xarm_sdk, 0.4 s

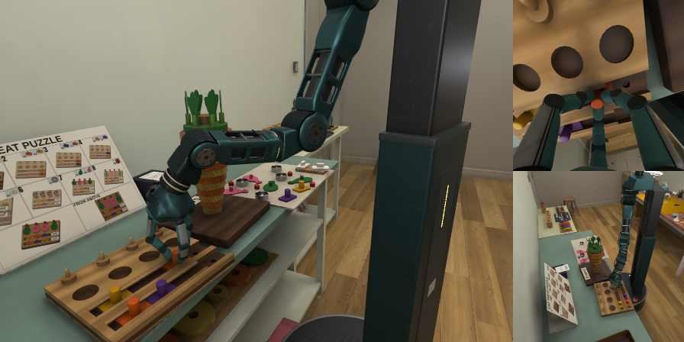R 214 449 807, 0 0 -100, -62 -79 0, 13, tips 0 -16 151, 11 7 152, -13 8 151. Base. Camera -354 741 1185, 69 -66 -30, -70 -72 -3
arm.set_servo_cartesian([214.1, 448.7, 807.0, 179.9, -0.3, -38.0])
arm.set_gripper_position(77)
arm.move_thumb(0.0, -16.4, 151.4)
arm.move_index(11.5, 6.6, 151.9)
arm.move_middle(-13.2, 7.6, 151.5)
base.move(0.0, 0.0, 0.0)

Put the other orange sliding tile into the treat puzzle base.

arm.set_servo_cartesian([200.6, 516.4, 807.4, 180.0, -0.1, -38.0])
arm.set_gripper_position(2)
arm.move_thumb(0.0, -1.0, 143.4)
arm.move_index(-6.6, -5.9, 139.8)
arm.move_middle(4.8, -6.4, 139.4)
